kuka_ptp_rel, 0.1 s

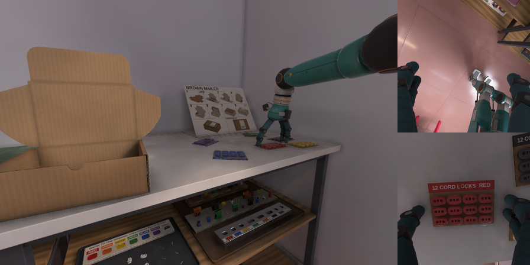R joints 84 77 -56 41 -89 75 -102, 608 -613 805, 20 -4 -98, -8 -100 2, 119, tips 0 -69 146, 12 68 147, -12 68 147. L joints 101 142 -78 137 -73 75 -41, 277 454 913, 7 3 -100, 50 -87 1, 126, tips 0 75 145, 12 -74 147, -12 -74 147. Torso joints 375. Base. Camera 176 -45 955, 86 -47 -18, -48 -88 0

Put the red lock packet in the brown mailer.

R: PTP_REL {A1 -0.11, A2 -0.05, A3 -0.01, A4 0.01, A5 0.04, A6 -0.11, A7 0.01}
R: GRIP(109.6)
R: SET_index({index_x 0.0, index_y -1.0, index_z 0.0})
L: PTP_REL {A1 0.00, A2 -0.04, A3 0.04, A4 0.02, A5 0.00, A6 0.02, A7 0.07}
